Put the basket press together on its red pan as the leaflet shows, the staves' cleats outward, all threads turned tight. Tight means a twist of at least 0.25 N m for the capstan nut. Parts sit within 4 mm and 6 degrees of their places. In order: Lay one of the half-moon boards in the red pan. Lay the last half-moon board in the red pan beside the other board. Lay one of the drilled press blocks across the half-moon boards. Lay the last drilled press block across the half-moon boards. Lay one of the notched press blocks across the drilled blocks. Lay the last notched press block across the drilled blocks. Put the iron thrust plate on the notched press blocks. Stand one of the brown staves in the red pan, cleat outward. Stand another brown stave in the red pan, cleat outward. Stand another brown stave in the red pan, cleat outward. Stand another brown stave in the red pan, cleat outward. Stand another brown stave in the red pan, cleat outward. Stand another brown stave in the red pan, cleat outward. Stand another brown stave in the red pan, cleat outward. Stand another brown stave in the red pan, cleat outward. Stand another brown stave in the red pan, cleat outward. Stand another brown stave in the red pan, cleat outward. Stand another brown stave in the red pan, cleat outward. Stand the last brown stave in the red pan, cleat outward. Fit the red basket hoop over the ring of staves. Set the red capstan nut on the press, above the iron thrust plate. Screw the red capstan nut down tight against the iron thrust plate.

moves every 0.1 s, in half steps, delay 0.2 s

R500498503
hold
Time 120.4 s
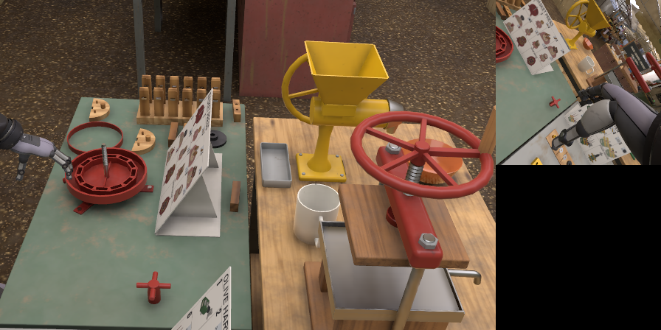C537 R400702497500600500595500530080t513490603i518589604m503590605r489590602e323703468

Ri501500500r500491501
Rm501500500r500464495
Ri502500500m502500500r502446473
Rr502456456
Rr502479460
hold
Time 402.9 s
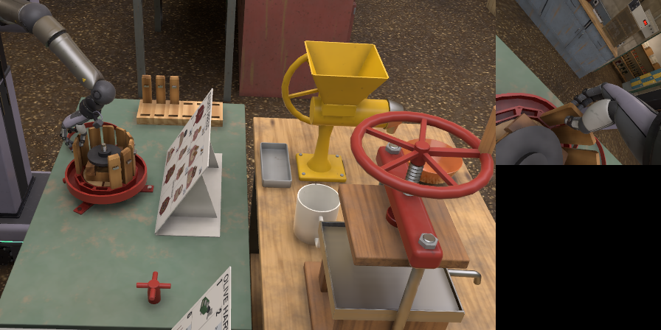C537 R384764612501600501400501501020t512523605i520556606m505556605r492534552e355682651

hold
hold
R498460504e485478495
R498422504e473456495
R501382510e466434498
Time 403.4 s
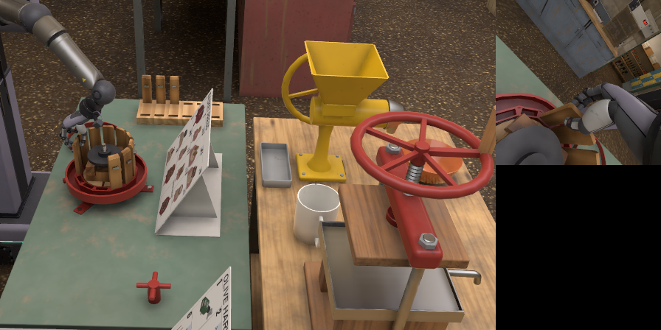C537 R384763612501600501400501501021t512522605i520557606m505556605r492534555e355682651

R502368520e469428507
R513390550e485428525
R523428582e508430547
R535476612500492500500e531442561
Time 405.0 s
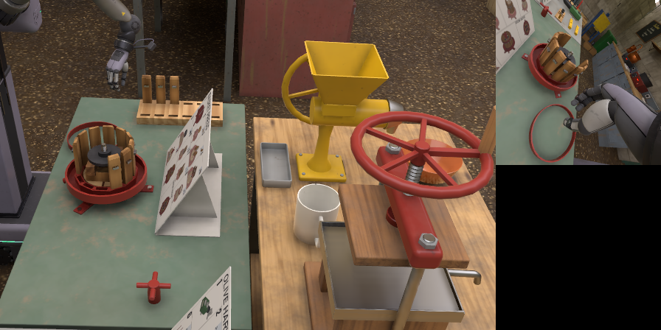C537 R408751684500600500470500404023t512521605i520558606m505557605r492534555e365653692

R535516660500452500500e523524587
R532516660501472499500e526538590
R528520658e527550592
R526530650e527562589
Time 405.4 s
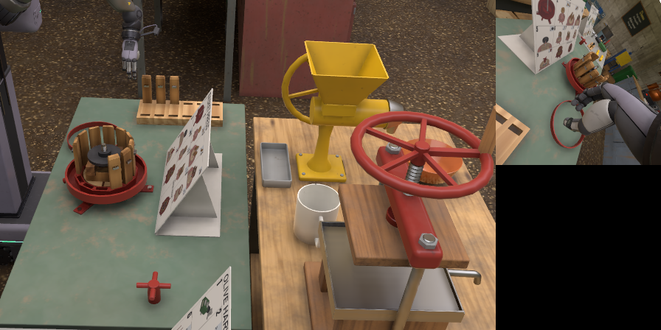C537 R415753710500600499502499400023t512521605i519558606m505557605r492534555e369656706

R522542634e526572582
R514558595
R506566554
R500550521
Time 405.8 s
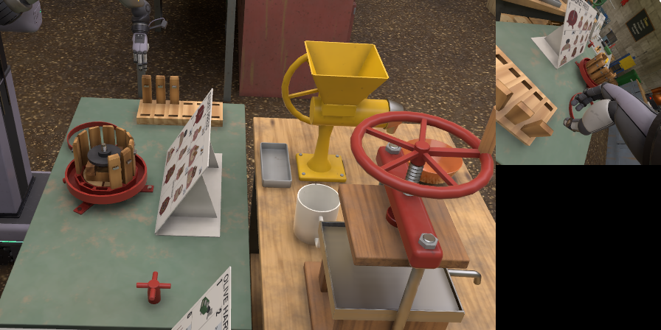C537 R419760732500600500504500400023t512521605i519558606m505557605r492534555e373667720

hold
hold
hold
hold
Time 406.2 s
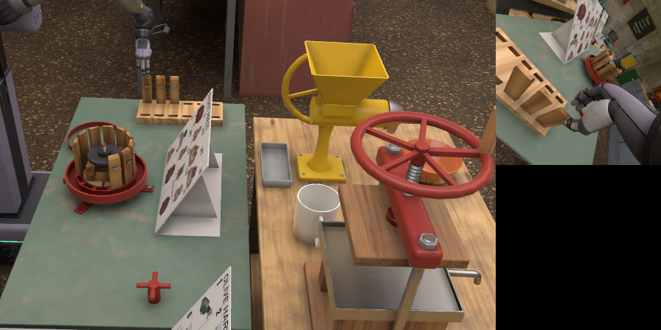C537 R420766735500600500504500400023t512521605i519558606m505557605r492534555e375672723

hold
hold
R499500499
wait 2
R499514499t500501500i500498500m500499500
R497528500t500503500i500496500m500497500
R497540500t501505499i500497499m500498499
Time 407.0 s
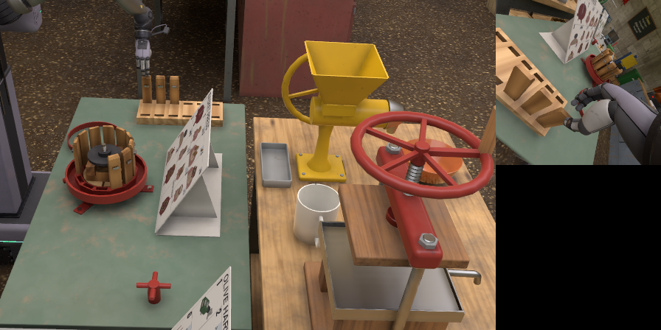C537 R420767734500600500504500400023t512522605i519557606m505557605r492534555e375673723

R499540501t500502500i500498500m500498500
R499530501
hold
hold
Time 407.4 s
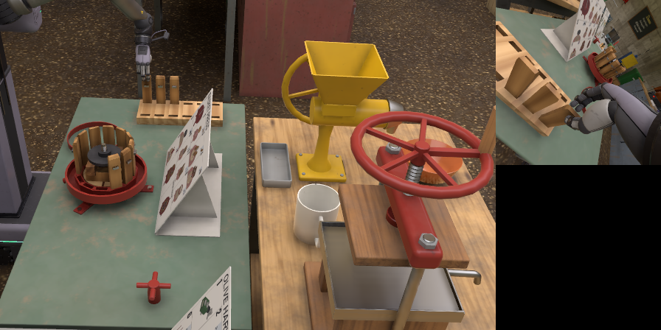C537 R420773734500600500504500400017t513525604i519554606m505555605r492534555e376677724

Rt500504500i500495500m500496500
Rt500505500i500494500m500495500
Rt500505500i500494500m500495500
Rt500505500i500493500m500495500
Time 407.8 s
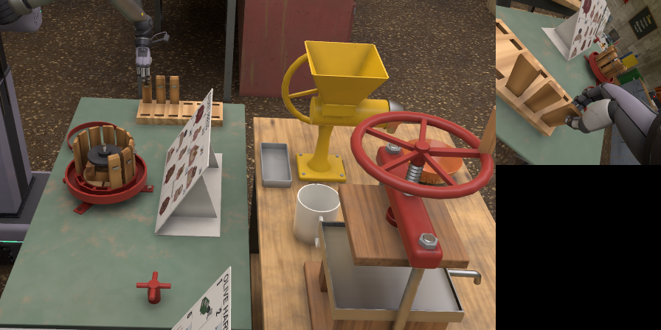C537 R420774734500600500504500400012t512527605i520551606m505552606r492534555e376678724

Rt500500499i500499499m500494499
Rt501505498i500496498m500498499
Rr500500498
Rt501507498
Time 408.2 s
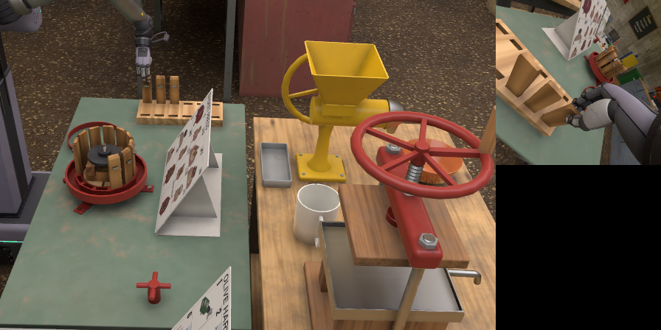C537 R420774734500600500504500400009t512526605i520548606m505548606r492534555e376678724

Rt500506499r500500498
Ri499498499r500500498
hold
hold
R497490500
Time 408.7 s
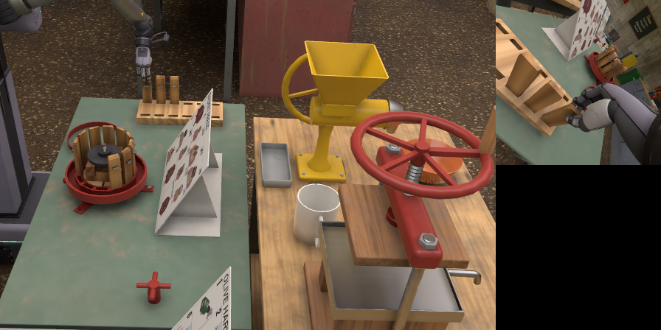C537 R420774734500600500504500400009t512528605i520549605m505549606r492534552e376678724

R497482500
R499472501e499484490
R499464501
R499446499499500501500
R499424493
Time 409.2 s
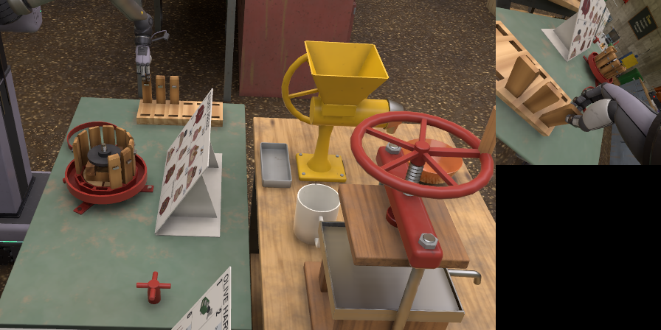C537 R420771735500600500504500400009t512528605i520549605m505549606r492534552e376675723

R497408473
R494402449e473422449
R491408416500502500500e471422429
R488418392500506500500e468426418
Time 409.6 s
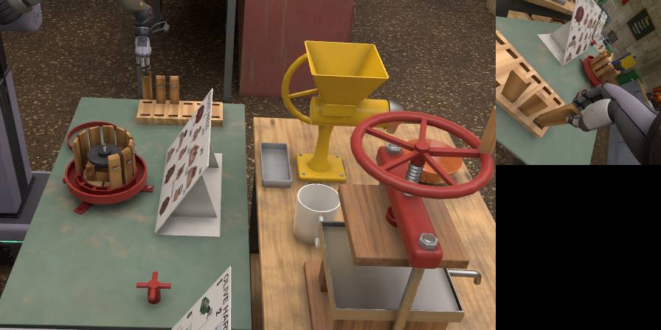C537 R420759732500600500504500400009t512528605i520549605m505550606r492534552e373665719

R486432375500514500500e468438415
R485442368500522500500e468450415
R483450366500530500500t502505499m500498499e470462417
R482454365499534501500e471470421
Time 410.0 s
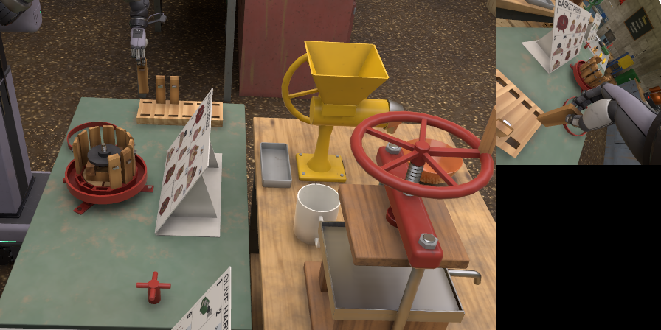C537 R418746715500600500500500400009t512528605i520549605m505550606r492534552e367654706

R481456363499538501500e471476424
R482458362499540501500e471482426
R482458362500540500500e472488428
R482460362500542500500e472494431
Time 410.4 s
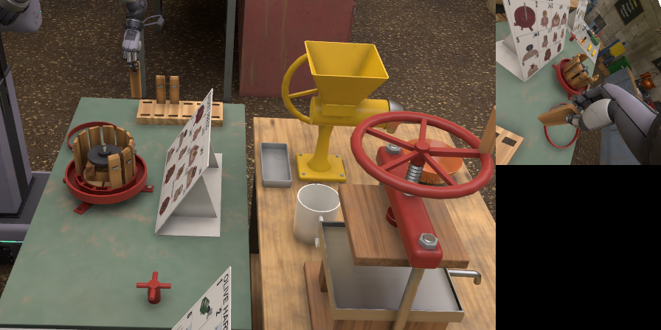C537 R415739692500600500480500402009t513528605i520549605m505549605r492534552e362650693

R482460362500542500500e473500435
R479462362499544501500e477506440
R479464362497544500500e481510441
R479464362497544500500e484516444
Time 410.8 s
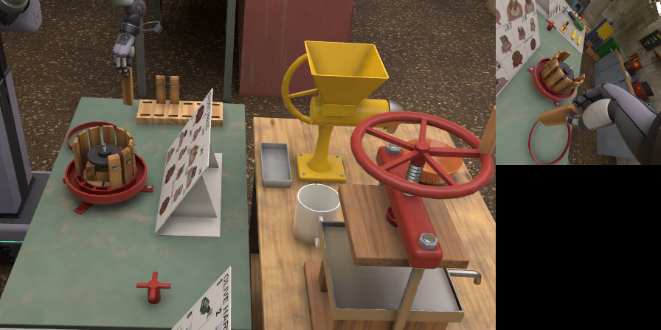C537 R413733669500600501458501409009t513528605i520549605m505549605r492534552e358649681

R477468362497542500500e488520446
R474470361499542501500e492528447
R471476361500542500500e495534447
R468482361500540500500e498540450
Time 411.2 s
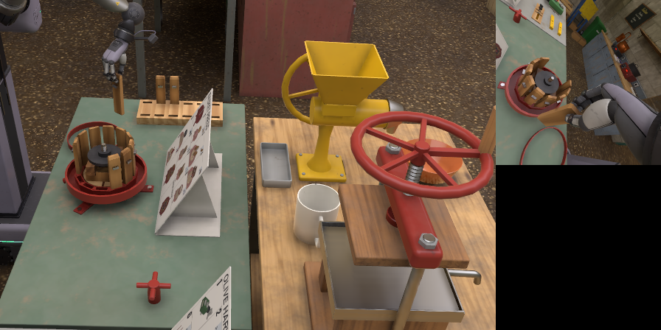C537 R409727646500600500437500422009t513528605i520549605m505549605r492534552e355652672

R461490362499538499500e499544449
R454502366497534500500t500505498e498548450
R442522380497528500500e488544449
R431542398499520501500
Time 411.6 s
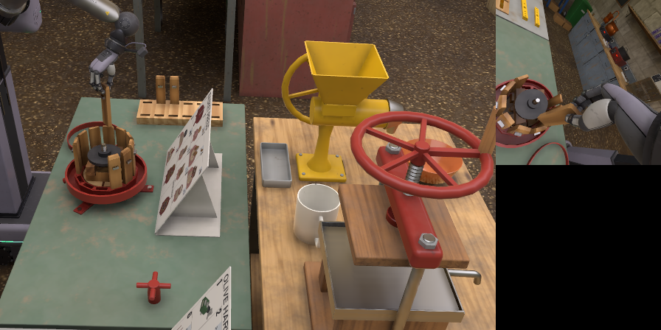C537 R404725623500600501421500439009t513528605i520549605m505549605r492534552e355659664

R424562417
R425572433
R440570455
R459558473
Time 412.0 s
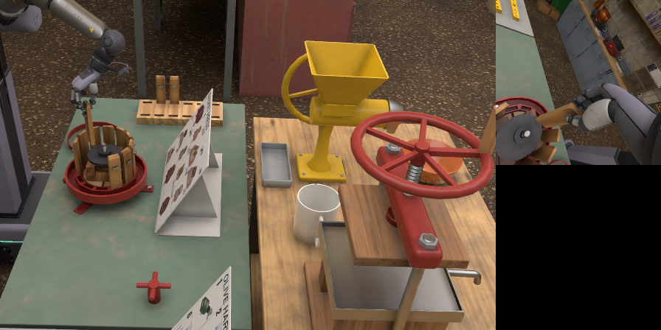C537 R393732606499600500415500448009t513528604i520549605m505549605r492534552e351665656

R478538488
hold
hold
R499500501499500499500
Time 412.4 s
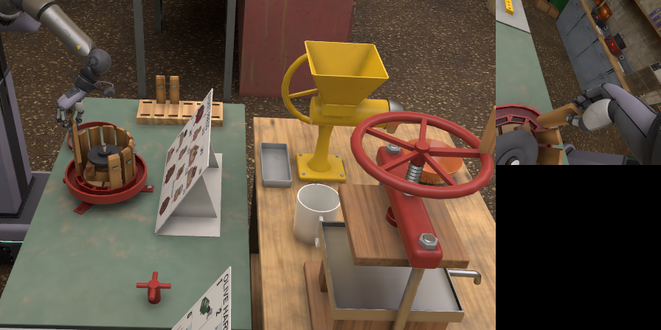C537 R386741601499600500415500448009t513528604i520549605m505549605r492534552e350667653

hold
hold
hold
hold
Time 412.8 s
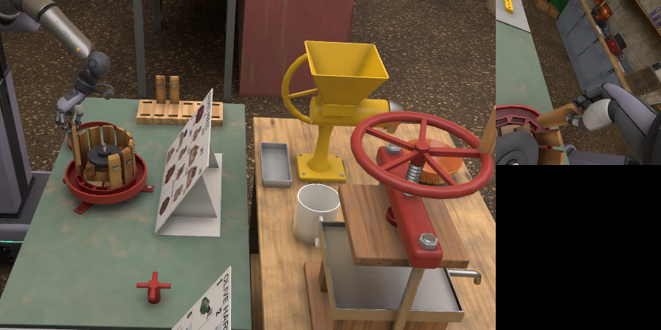C537 R386742600500600500415500448009t513528604i520549605m505549605r492534552e349667653

R498496504
hold
R500496506
hold
hold
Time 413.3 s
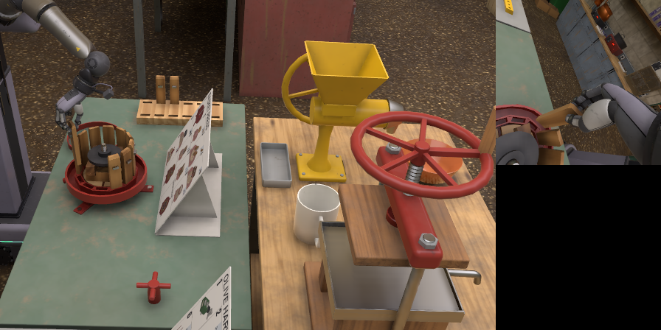C537 R386742601500600500415500448009t513528604i520549605m505549605r492534552e349666653

hold
hold
R500532503500500503500
R501566504500502503500e522544491
R503590503e527558491
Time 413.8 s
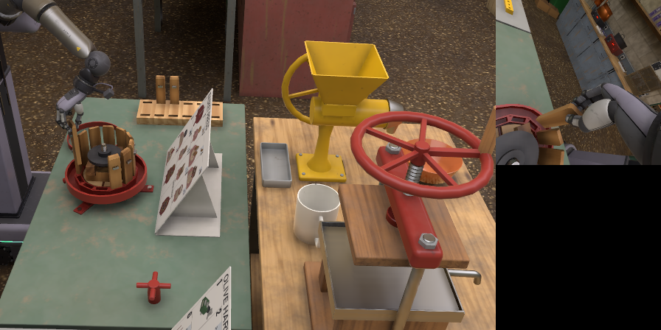C537 R386743601500600500415500448009t513528604i520549605m505549605r492534552e350667653

R503588503e523554493
R500560503e517538495
R498530504500500500500e507522496
R497512503
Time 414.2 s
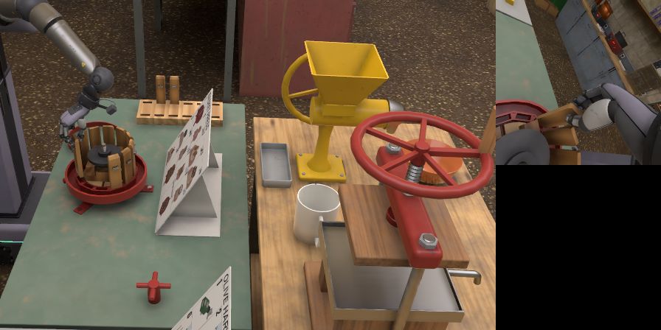C537 R387756601498600500414498449009t513528604i520549605m505549605r492534552e353674652

R499506501
R499508501
R500510503
R500510503
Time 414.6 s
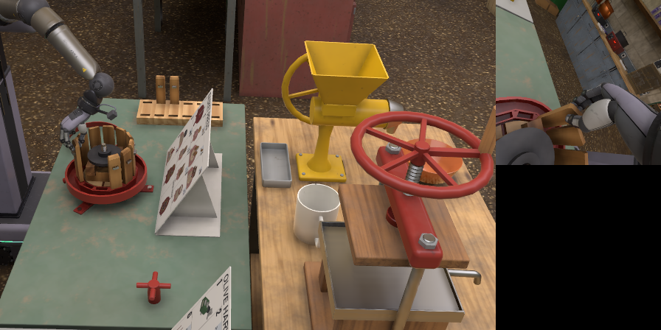C537 R387759601498600500414498449009t513528604i520549605m505549605r492534552e354677652

R500510503
R499508501
hold
hold
